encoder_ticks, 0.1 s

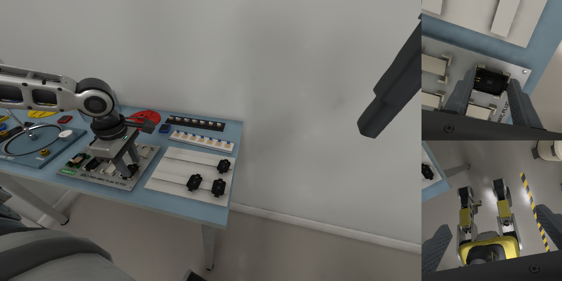R joints 139 34 -88 112 -41 100 -97, 266 -97 334, 0 0 -100, 0 -100 0, 110. L joints 5 108 -20 131 94 -67 -37, 287 365 47, 0 0 -100, -96 -28 0, 42. Torso joints 327. Base. Head 25 42. Camera 115 35 407, 67 31 -67, 42 -91 0
3629,2439,1042,3319,1582,3191,942,110,2102,3277,1815,3543,3117,1290,1627,42,327,0,0,2048,2333,2527

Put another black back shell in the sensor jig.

3629,2440,1042,3320,1582,3190,943,110,1952,3207,2027,3558,3097,1201,1843,42,328,0,0,2048,2333,2527
